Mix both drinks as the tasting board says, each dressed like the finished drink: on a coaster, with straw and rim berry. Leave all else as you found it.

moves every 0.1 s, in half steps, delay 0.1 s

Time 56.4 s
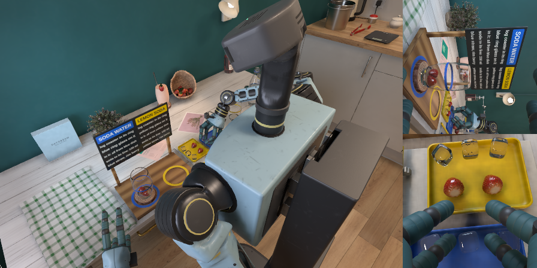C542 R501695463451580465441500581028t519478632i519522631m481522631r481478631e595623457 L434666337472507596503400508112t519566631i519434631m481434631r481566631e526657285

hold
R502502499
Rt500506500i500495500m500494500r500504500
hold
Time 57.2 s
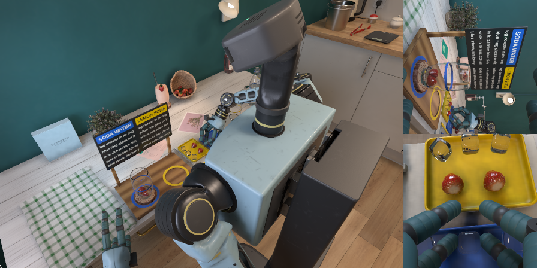C542 R501697463451580465441500581014t519486631i519516631m481517632r481481631e594624457 L434666337472507596503400508112t519566631i519434631m481434631r481566631e526657286

Rt500507497i500490496m500487495r500512496
Rt500509496i500486494m500483493r500516494
Rr500516494
Ri500494497
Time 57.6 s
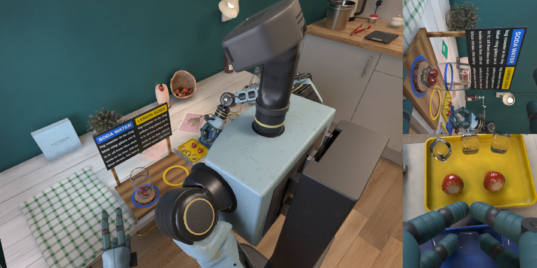C542 R501697463451580465441500581000t519493628i519506627m481515631r481482631e594624457 L434666337472507596503400508112t519566631i519434631m481434631r481566631e526657286

Rt500500501i500499500m500489495r500512496
Rt500495502i500507503m500496499r500504499
R499494498
R499478498t500498500i500504501m500493498r500507498
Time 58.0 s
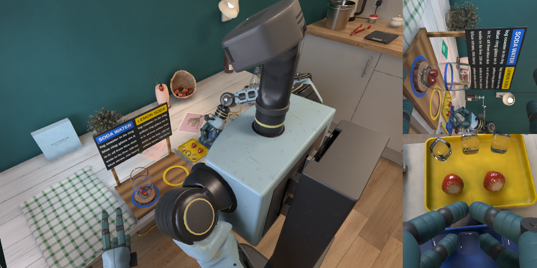C542 R501697463451580465441500581004t519489629i519510629m481516631r481482631e594624457 L434666337472507596503400508112t519566631i519434631m481434631r481566631e526657286

R496456493t500504499i500495498m500487495r500513496
R482436476500502500500t500507497i500490495m500484493r500516493
R462422451500504500500i500491496r500516494
R438426423499506498500i500495498e481486511
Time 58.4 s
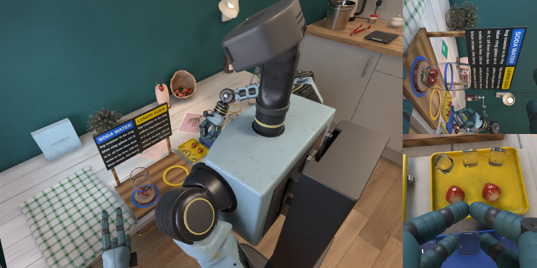C542 R499690461451580465442499581000t519493628i519506627m481515631r481483631e595622457 L434665337472507596503400508112t519566631i519434631m481434631r481566631e526657286

R422434403500506500500t500496502i500504502m500493498r500506498e461496514
R413442393500508500500t500495502i500507503m500496499r500503499
R408444389498508501500r500504499
R408444389498508501500t500501499i500499499m500490496r500510496
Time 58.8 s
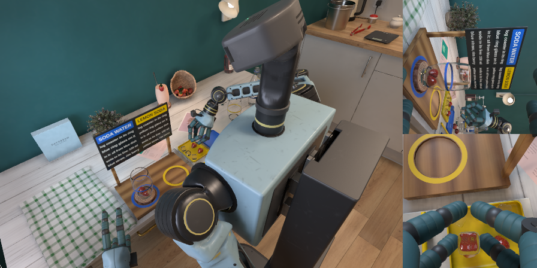C542 R484677443450580468446500584006t519489630i519511629m481516631r481482631e587622460 L434666337472507596503400508112t519566631i519434631m481434631r481566631e526657286

R409444388498508501500t500506497i500491496m500484493r500516494
R409444388500508500500i500490496r500516494
R409446388500508500500i500493497
R409446388499508503500t500500501i500499500m500489496r500512496
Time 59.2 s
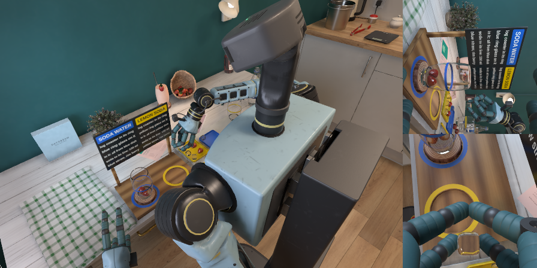C542 R470669426449580470449500586000t519493628i519506627m481515631r481482631e574624461 L434666337472507596503400508112t519566631i519434631m481434631r481566631e526657286

R409446388499510503500t500495503i500507503m500496499r500504499
R410444389499510503500
R411448391498508501500t500498501i500504501m500494498r500507498
R417462402498506501500t500504498i500495498m500487495r500513496
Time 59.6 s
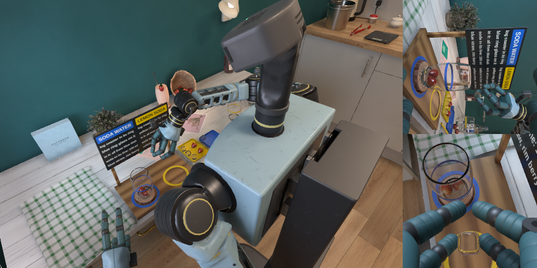C542 R453660407447580472454500589006t519489630i519511629m481516631r481482631e553625458 L434666337472507596503400508112t519566631i519434631m481434631r481566631e526657286

R423480415500506500500t500507497i500490496m500484494r500516494
R433504434501504502500t500506497i500491496m500484493r500516494
R446522452
R464534471t500494503i500508504m500498500r500504500
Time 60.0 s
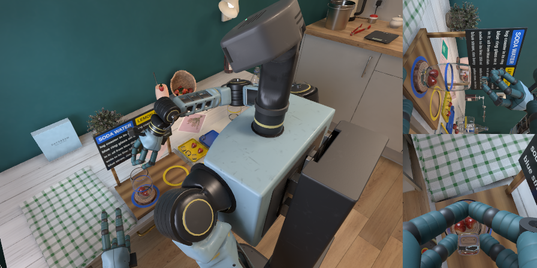C542 R440657392447580474456500590000t519493628i519506627m481515631r481482631e534624450 L434666337472507596503400508112t519566631i519434631m481434631r481566631e526657286

R481538486r500505500
R495528496r500506500
Rm500496500r500508500
Rt500499500r500508499
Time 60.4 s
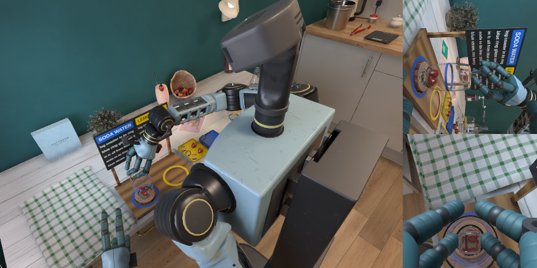C542 R436663390446580474456500590009t519487631i519513631m481517632r481483632e529626445 L434666337472507596503400508112t519566631i519434631m481434631r481566631e526657286

Rm500494499r500508498
Rm500493498r500508498
Rm500491497r500508497
Rr500509497
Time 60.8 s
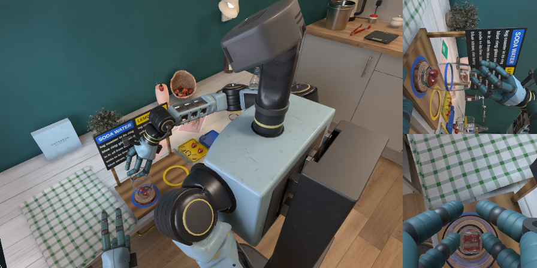C542 R436663390446580474456500590011t519487631i519513631m481518633r481484633e530627445 L434666337472507596503400508112t519566631i519434631m481434631r481566631e526657286

Rm500490497
R504500502m500489496r500509496
Rr500510496
Rm500488496
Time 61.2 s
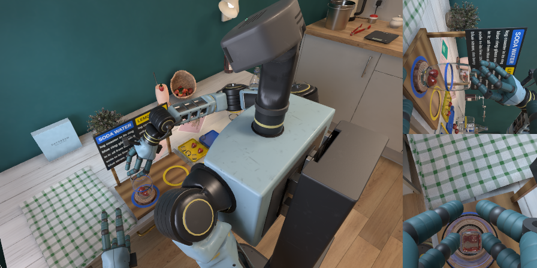C542 R436663390446580474456500590011t519487631i519513631m481517632r481484632e530627445 L434666337472507596503400508112t519566631i519434631m481434631r481566631e526657286

R504498499m500488495r500511495
Rm500487495
Rr500512495
Rm500486495
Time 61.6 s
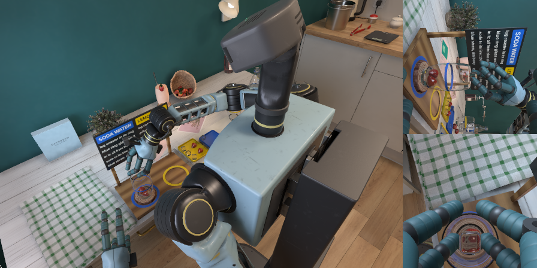C542 R436663390446580474456500590011t519487631i519513631m481517632r481484632e530627446 L434666337472507596503400508112t519566631i519434631m481434631r481566631e526657286

Rr500513495
Rt500488500i500512500m500498496r500500496
Rt500486500i500514500m500502496r500497496
Rm500504497r500496497
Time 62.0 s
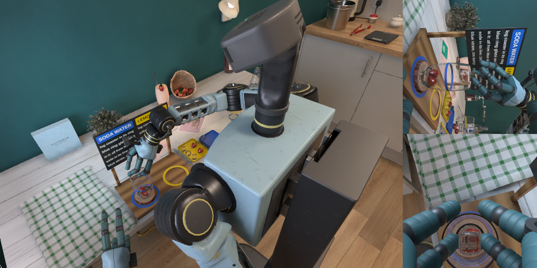C542 R436663390446580474456500590021t519481631i519518631m481517631r481482630e530627446 L434666337472507596503400508112t519566631i519434631m481434631r481566631e526657286

Rm500505498r500495498
Rm500507501r500494501
Rm500507502r500494502
R504488502r500495503
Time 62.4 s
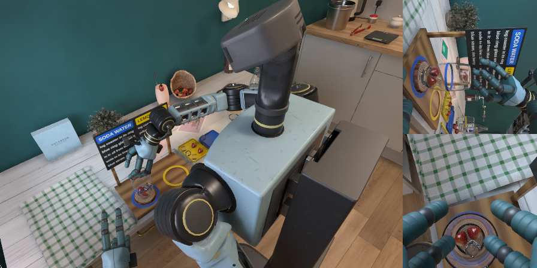C542 R436663390446580474456500590038t519473631i519527631m481523629r481477629e530627446 L434666337472507596503400508112t519566631i519434631m481434631r481566631e526657286

R510470508m500503502
R527464523t500505500i500495500m500497501r500503501
R554474548500498500500
R582496570t500505500i500495500m500495500r500505500
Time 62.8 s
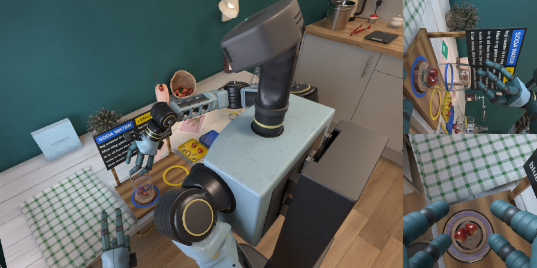C542 R439659392446580474456500590034t519475631i519525631m481525631r481475631e531625447 L434666337472507596503400508112t519566631i519434631m481434631r481566631e526657286

R599518590500496500500i500496499r500503499
R608532598500496500500t500505499i500491498m500491498r500509498
R610540605499496498500t500502499i500496499m500497499r500503499
R606542607499496498500t500506499i500491498m500492498r500509498
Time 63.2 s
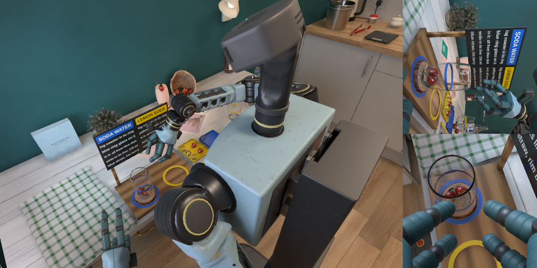C542 R455662407446580473455499589022t519480631i519518630m481518630r481481630e549626457 L434666337472507596503400508112t519566631i519434631m481434631r481566631e526657285

R602542612499496498500t500498501i500503501m500503501r500497501
R596542616502496499500t500498501
R591542620502496499500
R584544624502496499500
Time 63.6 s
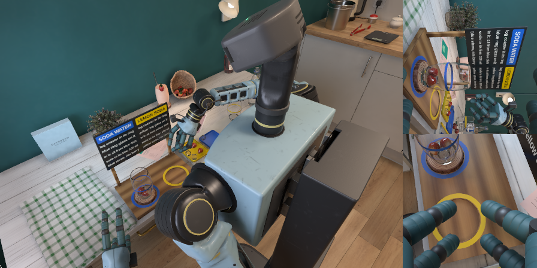C542 R472669426447580471453500588023t519480631i519519631m481519631r481481630e573624461 L434666337472507596503400508112t519566631i519434631m481434631r481566631e526657285

R576542630499496498500
R568540633500496500500
R564540633500496500500
R560540628502496499500
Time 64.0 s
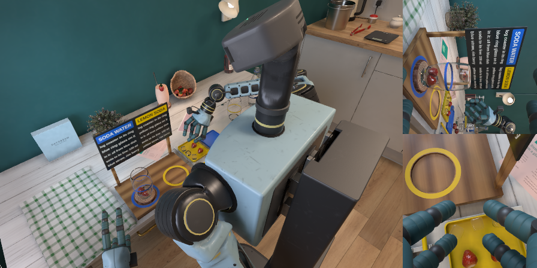C542 R486677452447579469450500587024t519480631i519520631m481520631r481479631e590621459 L434665337472507596503400508112t519566631i519434631m481434631r481566631e526657285

R556538619502496499500
R544536593
R528538559
R512534528
